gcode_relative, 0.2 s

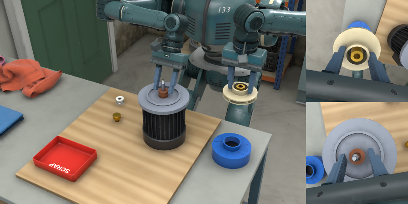R 494 3 219, 45 0 -89, 1 -100 1, 44. L 498 254 300, 0 0 -100, 0 -100 0, 47. Base. Camera 1435 504 936, -70 -41 -59, -48 88 -3

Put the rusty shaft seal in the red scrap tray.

T1 G91 G1 X0.3 Y-0.1 Z-7.6 A-0.1 B-0.1 C-0.1 S3.7
T2 G91 G1 X0.0 Y0.0 Z0.0 A0.0 B0.0 C0.0 S37.7
